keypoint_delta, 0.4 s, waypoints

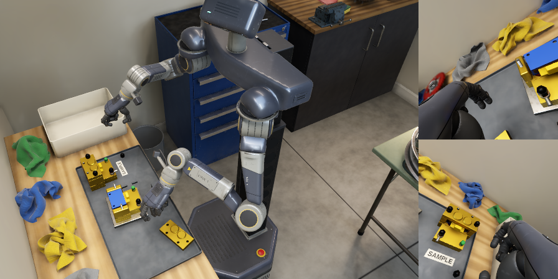R -376 1065 1152, -1 100 -1, -94 -1 -33, 25, tips 16 19 107, 16 75 108, 6 43 74, -10 40 66, -21 39 60. L -194 1158 796, 0 100 -2, 75 1 66, 64, tips 15 -7 125, 24 -86 126, 6 -86 126, -10 -40 66, -21 -39 60. Base. Camera 1272, 0 71 71, 100 0 0

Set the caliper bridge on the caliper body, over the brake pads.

R500500499505500502496499500i500500500m500500500l500500500 L571547459495499515502501495t500500500i500499500m500500500r500500500l500500500 B500500500
